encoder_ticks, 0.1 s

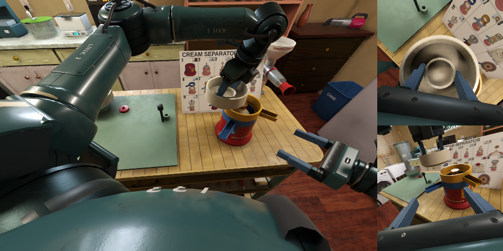R joints 77 65 -102 115 10 20 -121, 443 -93 196, 31 93 -17, 95 -32 0, 99. L joints 103 23 -95 85 -91 102 131, 514 137 247, 9 28 -96, 95 -32 0, 62. Torso joints 441. Base. Head 31 48. Camera 97 40 527, 58 34 -74, 51 -86 0
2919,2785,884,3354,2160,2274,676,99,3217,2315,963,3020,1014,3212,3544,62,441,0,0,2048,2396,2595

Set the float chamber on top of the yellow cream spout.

2920,2785,884,3354,2160,2274,676,99,3205,2247,968,2984,1017,3210,3577,52,441,0,0,2048,2395,2594
